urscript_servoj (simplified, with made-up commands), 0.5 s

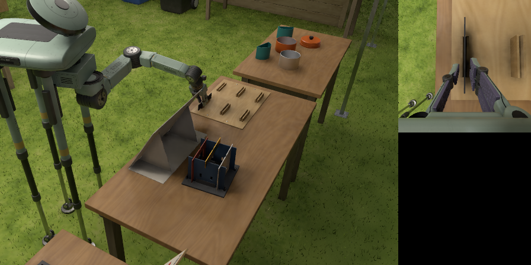R joints -79 99 91 101 108 88 -93, 713 350 42, 15 42 -89, 94 -33 0, 23. Torso joints 608. Base. Camera 944 -1447 1183, -11 79 -60, 99 16 3
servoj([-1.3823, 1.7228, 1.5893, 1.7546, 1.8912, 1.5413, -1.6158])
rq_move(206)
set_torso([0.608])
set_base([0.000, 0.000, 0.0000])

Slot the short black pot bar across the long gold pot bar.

rq_move(255)
set_base([0.000, 0.000, 0.0001])
